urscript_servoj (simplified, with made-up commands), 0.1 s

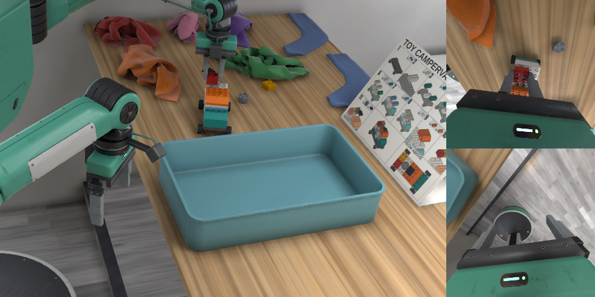R joints 104 48 -88 114 -76 97 -113, 506 -204 226, 0 0 -100, 0 -100 0, 110. L joints 89 83 -87 104 -89 92 -52, 492 530 116, -1 -1 -100, 96 28 -1, 30. Torso joints 575. Base. Camera 891 -1080 1025, -17 80 -57, 96 27 10
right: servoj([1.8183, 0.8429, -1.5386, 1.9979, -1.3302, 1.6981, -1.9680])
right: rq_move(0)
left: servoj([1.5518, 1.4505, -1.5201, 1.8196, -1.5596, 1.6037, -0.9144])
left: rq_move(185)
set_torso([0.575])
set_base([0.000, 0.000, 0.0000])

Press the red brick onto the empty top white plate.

left: servoj([1.5517, 1.4502, -1.5195, 1.8201, -1.5604, 1.6034, -0.9119])
left: rq_move(208)
set_base([0.000, 0.000, 0.0003])
